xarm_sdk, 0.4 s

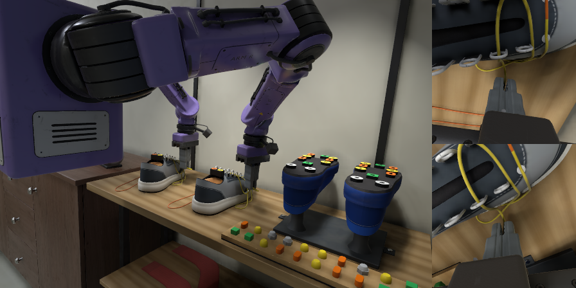R 547 -181 869, 1 2 -100, 96 -27 0, 4. L 553 110 869, 1 2 -100, 100 7 1, 4. Base. Camera -131 -578 1124, 77 61 -17, 63 -78 5
right.set_servo_cartesian([546.9, -181.2, 868.8, 179.9, -1.5, 74.4])
right.set_gripper_position(32)
left.set_servo_cartesian([553.0, 110.2, 868.8, 179.5, -1.2, 94.1])
left.set_gripper_position(33)
base.move(0.0, 0.0, 0.0)

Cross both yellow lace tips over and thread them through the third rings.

right.set_servo_cartesian([544.9, -154.1, 938.1, 180.2, -7.9, 17.4])
right.set_gripper_position(0)
left.set_servo_cartesian([542.8, 134.7, 937.8, 179.9, -7.8, 37.0])
left.set_gripper_position(0)
